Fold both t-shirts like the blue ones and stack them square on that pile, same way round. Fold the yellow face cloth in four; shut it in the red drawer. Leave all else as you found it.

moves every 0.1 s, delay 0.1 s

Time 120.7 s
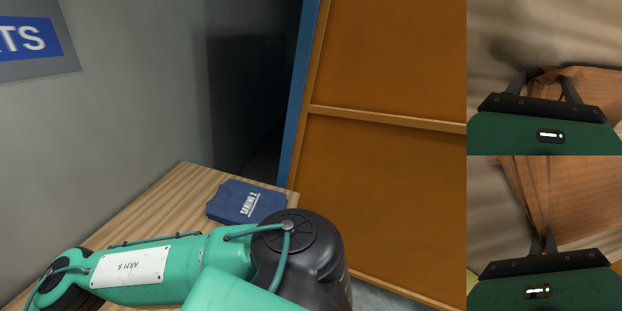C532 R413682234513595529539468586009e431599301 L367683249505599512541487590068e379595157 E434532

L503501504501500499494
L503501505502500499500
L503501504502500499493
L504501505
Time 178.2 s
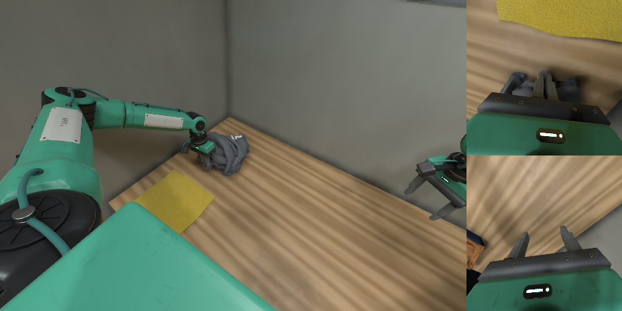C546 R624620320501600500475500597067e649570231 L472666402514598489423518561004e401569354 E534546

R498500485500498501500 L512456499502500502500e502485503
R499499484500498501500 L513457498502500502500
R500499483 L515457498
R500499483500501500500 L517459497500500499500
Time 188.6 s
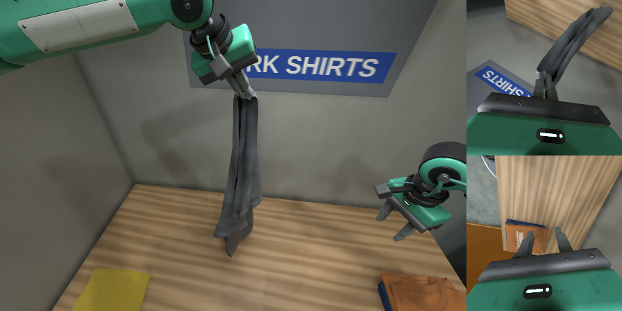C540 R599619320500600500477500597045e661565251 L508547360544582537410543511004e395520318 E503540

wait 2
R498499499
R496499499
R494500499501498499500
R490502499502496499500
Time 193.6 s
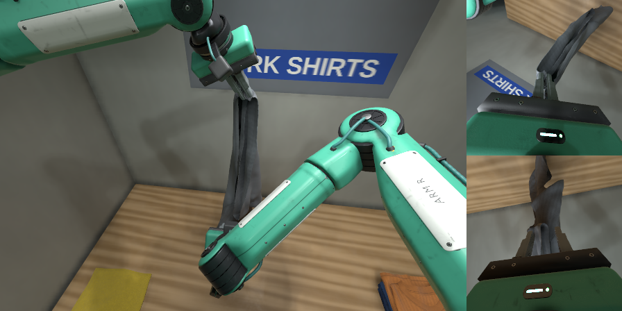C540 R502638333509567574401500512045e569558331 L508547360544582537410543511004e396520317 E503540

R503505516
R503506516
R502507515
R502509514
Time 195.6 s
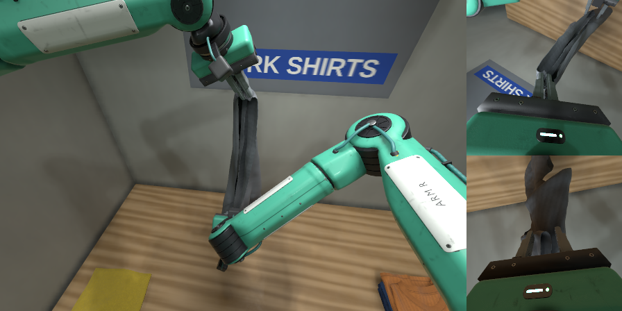C540 R504648349509567574401500512045e572561330 L508547360544582537410543511004e396520317 E503540

R501499499500500500490
R501499498500500501490
R501499498500500500490
R501499499500500500490
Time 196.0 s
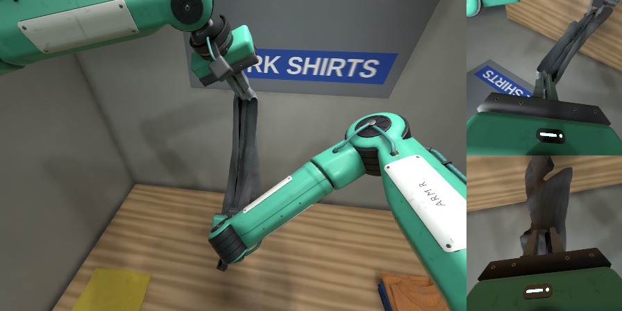C540 R504648349509567574401500512025e573561330 L508547360544582537410543511004e396520317 E503540

R501499499500500500490
R500499499500500500493
R500499499501500500494
hold
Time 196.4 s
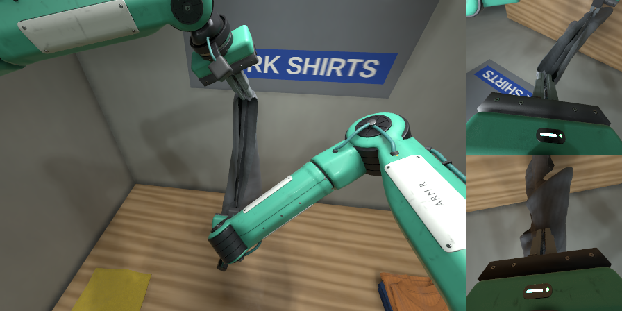C540 R504648349509567574401501512004e572561330 L508547360544582537410543511004e396520317 E503540

R501499498500500500500
hold
hold
hold
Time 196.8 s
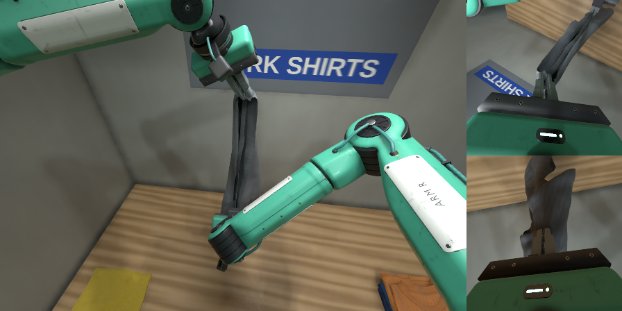C540 R504648349509567574401501512004e572561330 L508547360544582537410543511004e396520317 E503540

hold
hold
hold
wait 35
R502497496
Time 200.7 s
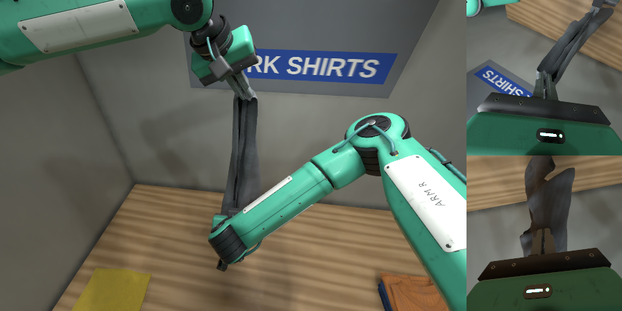C540 R504648349509566574401501512004e572561330 L508547360544582537410543511004e396520317 E503540

R504494493499500500500
R508490489497500501500
R511487485496500501500
R512485483496500500500
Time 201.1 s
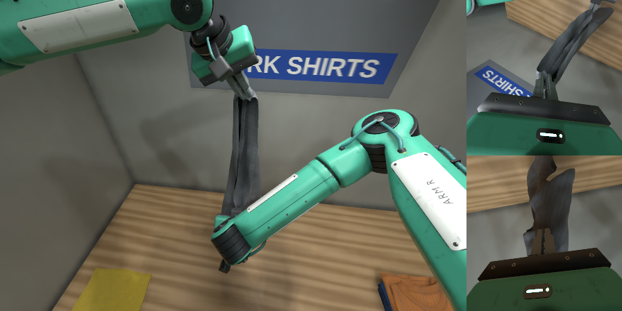C540 R506645345509569572401500512004e575559330 L508547360544582537410543511004e396520317 E503540

R512484482496500500500
R512484482496500501500
R512484483496500501500
R511484483496500501500
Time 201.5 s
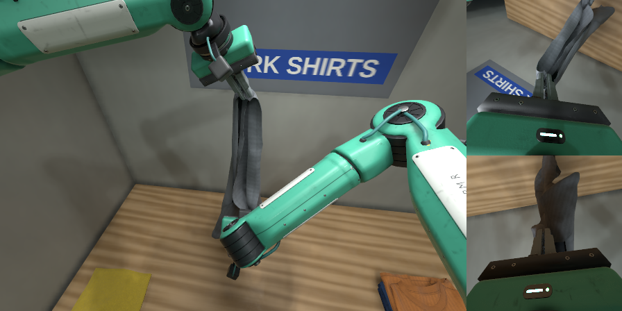C540 R512637337508574567401500511004e583552329 L508547360544582537410543511004e396520317 E503540

R510485484497500500500
R508489488498501500500
R505493492498501500500
R503496495
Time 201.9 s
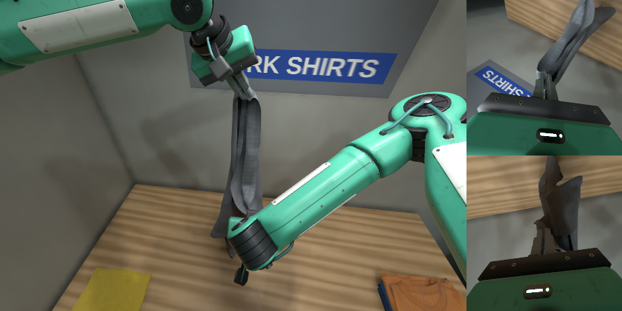C540 R515633332508576564401500512004e586549328 L508547360544582537410543511004e396520317 E503540

hold
hold
hold
hold
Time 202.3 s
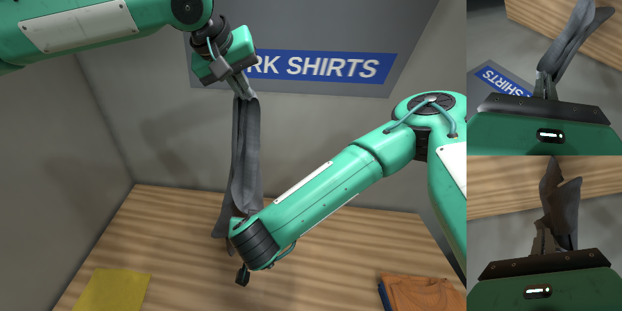C540 R515632332508577564401500512004e587548327 L508547360544582537410543511004e396520317 E503540

hold
hold
hold
hold
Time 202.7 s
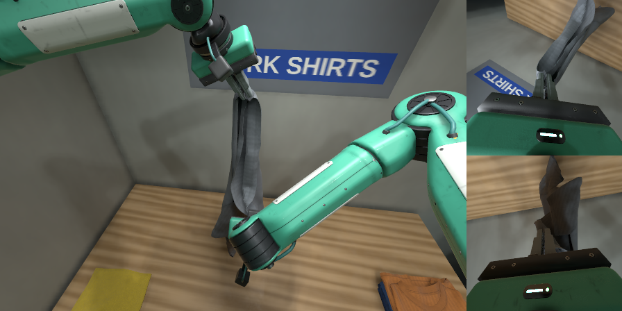C540 R515632332508577564401500512004e587548327 L508547360544582537410543511004e396520317 E503540

hold
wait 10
R502497498499499500500 L500498499499500500500
R505495498499498500500 L499498499498499500500
R510491497498497500500 L498498500496498499500
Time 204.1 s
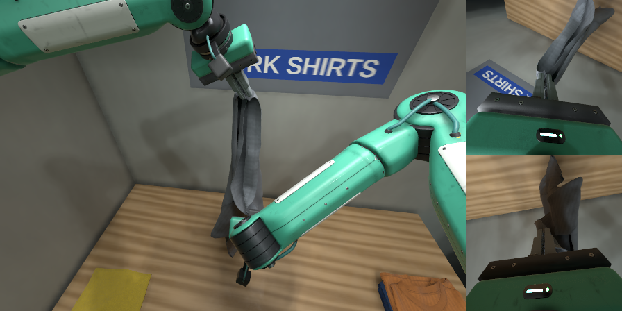C540 R516631332507577563401500511004e589547327 L507547360543583536410543510004e396520317 E503540

R515487496496496500500 L496498501494498498500
R520482496494494499500 L494497502492497498500
R524478496492493499500 L493497503490496497500
R528473495491492499500 L492497504487495497500
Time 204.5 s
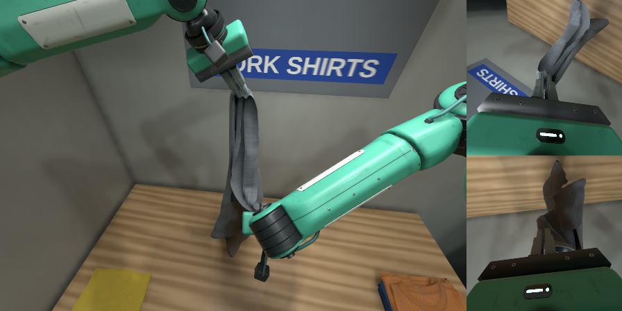C540 R524624331503583556400502502004e603538320 L505546362545585528412547500004e395522318 E503540

R530468494490490499500 L490496505485494497500
R530466493489489499500 L489496505484494496500
R528465493489490499500 L489497505484494496500
R525464493490490498500 L488497505485493496500
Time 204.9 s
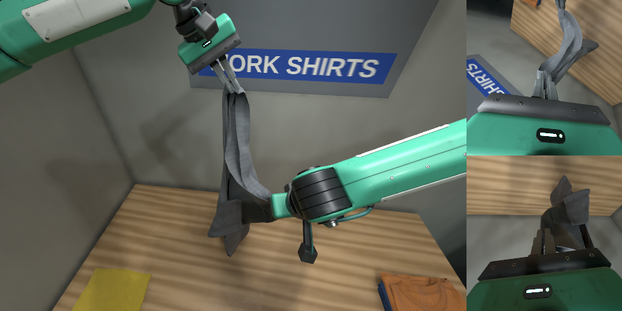C540 R537610328495590543401502486004e625527302 L500545365548587511415549480004e394526319 E503540

R523464493489490498500 L488497506485493496500
R520464493489490498500 L487498506484494496500e502507503
R518462494490489498500 L488497506484494497500e503505503
R516461493492487498500 L488497506486492501500e506501503
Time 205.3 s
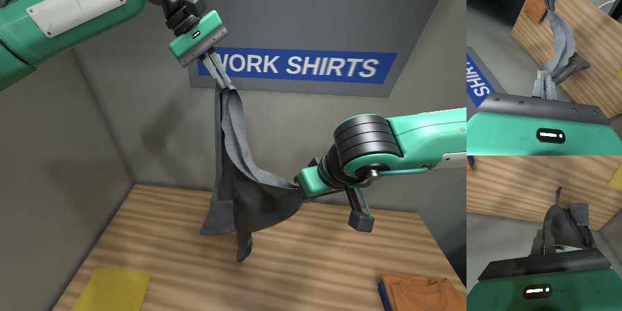C540 R545595326492595529404501472004e636523289 L495544368553585497420548463004e394528320 E503540

R514461492496486498500 L488497505488492505500e509496503
R514460491498486498500 L488498504489491506500
R513459490498486498500 L488497504489491506500
R511459489498486498500e507495483 L488498505489491507500
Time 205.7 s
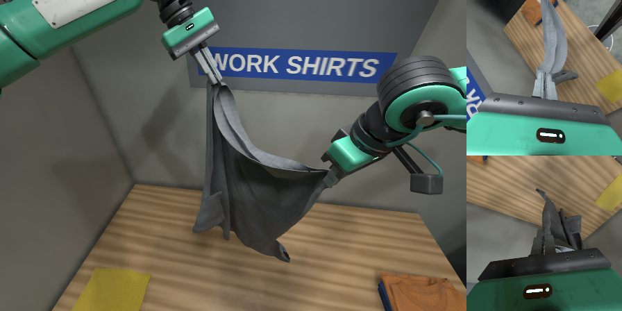C540 R552578323489597521412500452004e643521278 L490544371549586487424534445004e396527321 E503540

R510458489498486498500e504493485 L488498506489491507500
R508458489498487499500e503494489 L487499506488492506500
R506459489498487499500e500493493 L488498505489492506500
R504462489498488498500e498492496 L489498504490492506500
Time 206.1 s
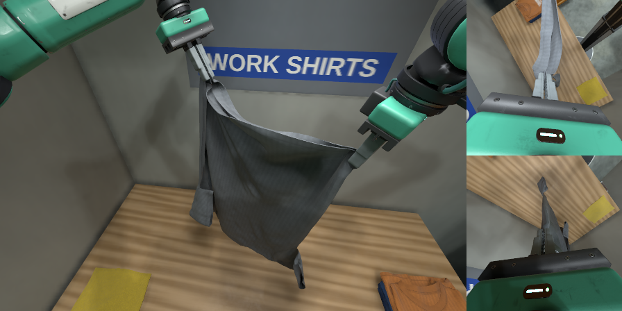C540 R556558318486598515426500433003e646518269 L484543374542587476431514429004e401525322 E503540

R502467490499490498500e497493498 L490499503492493505500
R501473491499492499500e497493499 L492498502494495504500
R500478492499493499500 L493498502495496503500
R499485495499495499500 L496499500497497502500
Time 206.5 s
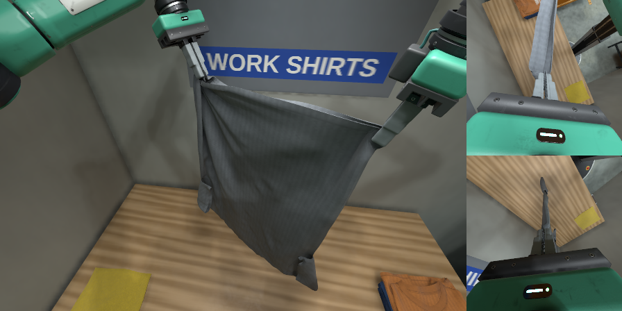C540 R558545315486598512436500423003e645515268 L481542376539587470436502423004e404524323 E503540

R499491497 L497500500498498501500
R499496498500499500500
hold
hold
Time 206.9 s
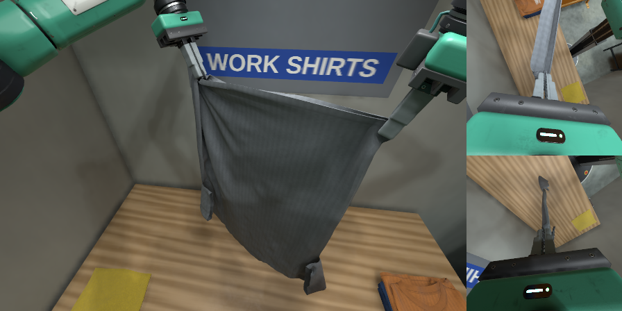C540 R558543314486598511438500422003e644515268 L481543376539587469438500422004e405524323 E503540

hold
hold
R499499498 L499499498
R498499498
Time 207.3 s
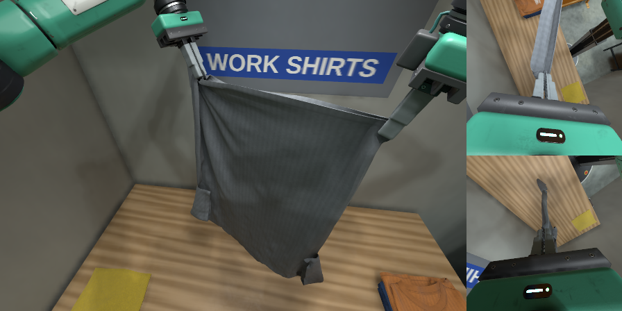C540 R558543314486598511438500422003e644515268 L481543376539587469438500422004e404524323 E503540

hold
hold
hold
hold
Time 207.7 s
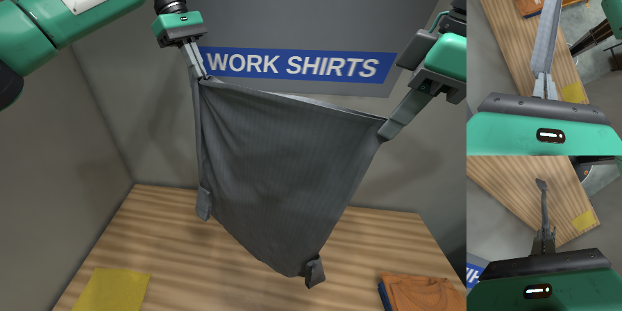C540 R557543314486598511438500422003e644514268 L481543376539587469438500422004e404524323 E503540

hold
hold
hold
hold
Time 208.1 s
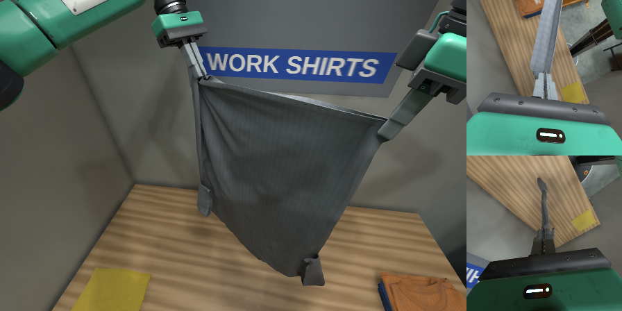C540 R557543314486598511438500422003e644514268 L481543376539587469438500422004e404524323 E503540

hold
hold
hold
hold
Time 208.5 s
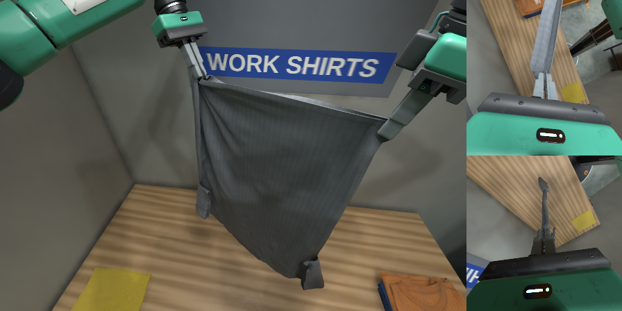C540 R557543314486598511438500422003e644514268 L481543376539587469438500422004e404524323 E503540

hold
hold
hold
hold
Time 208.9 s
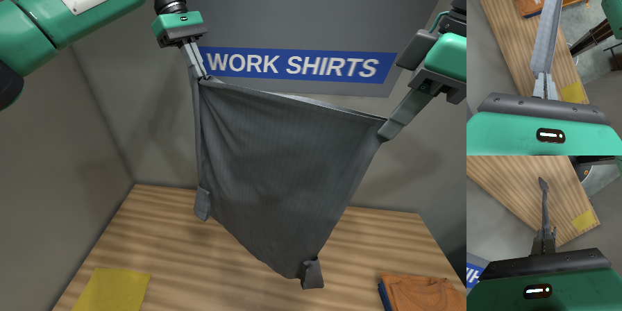C540 R557543314486598511438500422003e644514268 L481543376539587469438500422004e404524323 E503540

hold
hold
hold
hold
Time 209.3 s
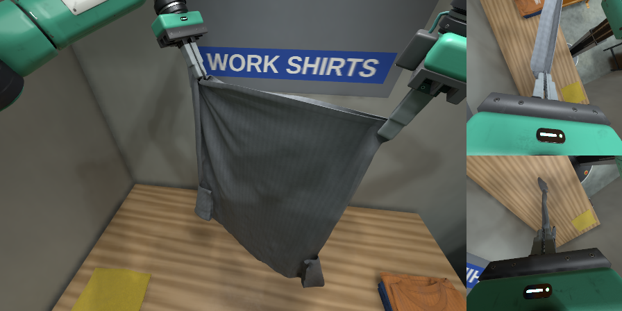C540 R557543314486598511438500422003e644514268 L481543376539587469438500422004e404524323 E503540

hold
hold
hold
hold
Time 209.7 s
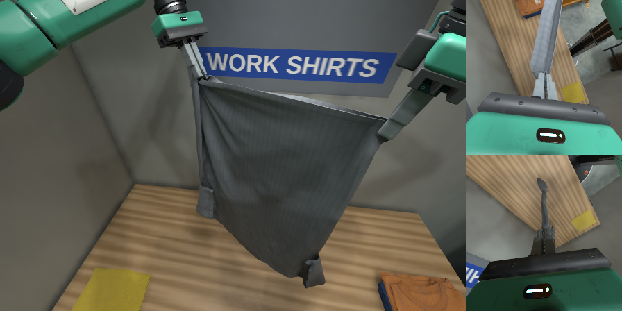C540 R557543314486598511438500422003e644514268 L481543376539587469438500422004e404524323 E503540

hold
hold
hold
hold
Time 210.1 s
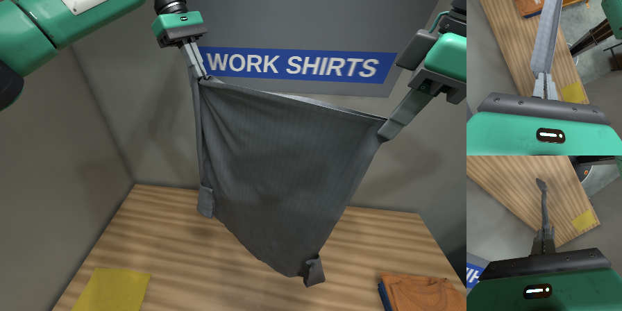C540 R557543314486598511438500422003e644514268 L481543376539587469438500422004e404524323 E503540

hold
hold
hold
hold
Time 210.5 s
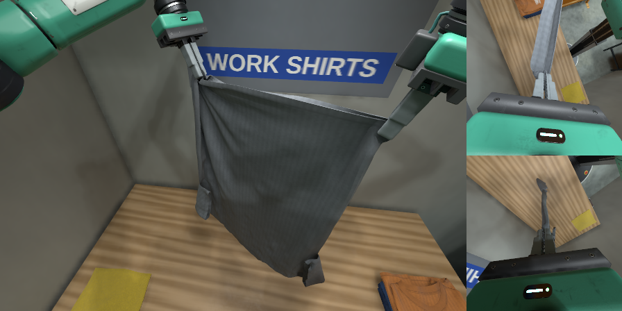C540 R557543314486598511438500422003e644514268 L481543376539587469438500422004e404524323 E503540

hold
hold
hold
hold
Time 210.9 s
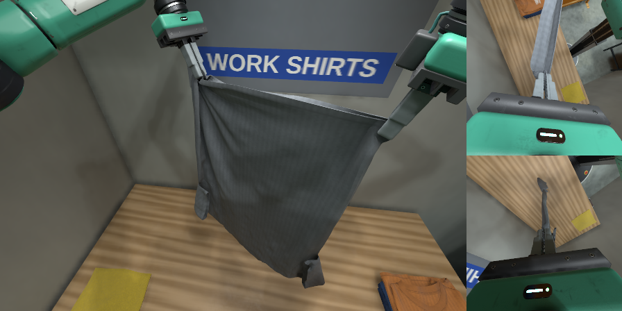C540 R557543314486598511438500422003e644514268 L481543376539587469438500422004e404524323 E503540

hold
hold
hold
hold
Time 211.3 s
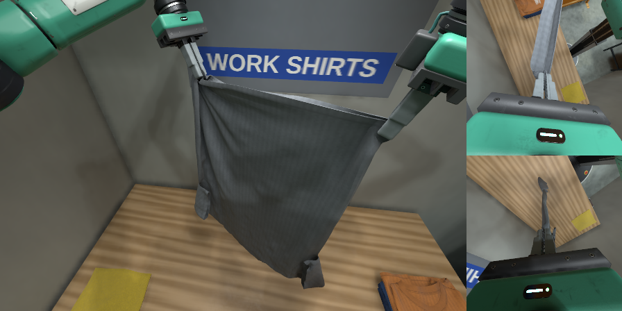C540 R557543314486598511438500422003e644514268 L481543376539587469438500422004e404524323 E503540

hold
hold
hold
hold
